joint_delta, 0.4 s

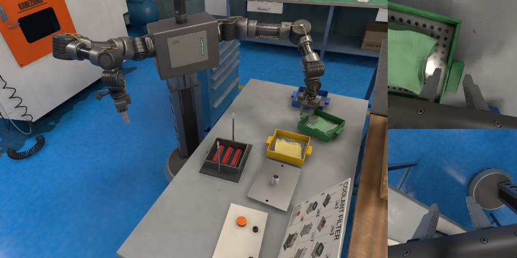R joints 136 58 -130 124 -78 20 -121, 413 -407 292, 0 0 -100, -100 -1 0, 49. L joints 92 60 -122 81 -60 5 -134, 483 546 51, 0 0 -100, -91 -41 1, 40. Torso joints 796. Base. Camera 1496 -347 1041, -75 18 -64, 30 95 -9

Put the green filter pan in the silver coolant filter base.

L486497500492513499497500 B500500500
